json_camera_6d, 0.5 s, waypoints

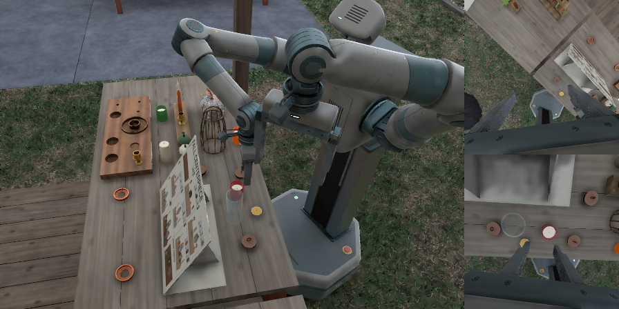R 48 70 1248, -2 71 70, -8 -70 71, 58. L 122 26 758, -1 72 70, -89 -32 32, 128. Base. Camera 1065, 2 -72 -70
{"right": {"position": [0.048, 0.070, 1.248], "rotation": [-0.997, 0.040, -0.067, -0.076, -0.702, 0.708], "gripper": 0.058}, "left": {"position": [0.122, 0.026, 0.758], "rotation": [-0.449, 0.618, -0.645, -0.893, -0.318, 0.317], "gripper": 0.128}, "base": [0.000, 0.000, 0.000]}

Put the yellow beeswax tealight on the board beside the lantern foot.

{"right": {"position": [0.086, 0.176, 1.270], "rotation": [-0.994, 0.059, -0.088, -0.104, -0.693, 0.713], "gripper": 0.058}, "left": {"position": [0.121, 0.026, 0.759], "rotation": [-0.450, 0.619, -0.644, -0.893, -0.320, 0.317], "gripper": 0.128}, "base": [0.000, 0.000, 0.000]}
